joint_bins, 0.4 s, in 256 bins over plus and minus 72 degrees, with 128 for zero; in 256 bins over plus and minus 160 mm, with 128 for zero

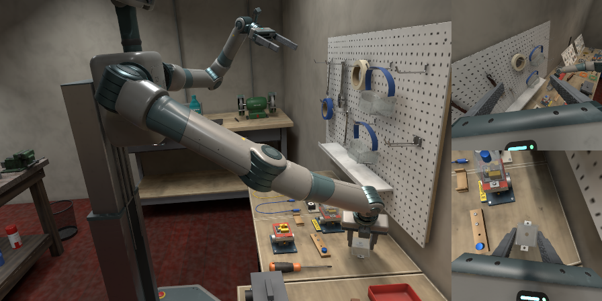R joints 58 18 -79 33 -79 51 -69, 774 -174 33, 16 44 -89, 94 -35 0, 56. L joints 65 63 -22 112 -84 73 0, 625 314 693, 63 -63 -46, -71 -71 0, 128. Torso joints 863. Base. Camera 364 -1041 700, -3 95 -32, 100 0 -9

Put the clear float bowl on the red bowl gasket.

132 148 119 176 116 125 157 101 128 128 128 128 128 128 128 255 128 128 128 128
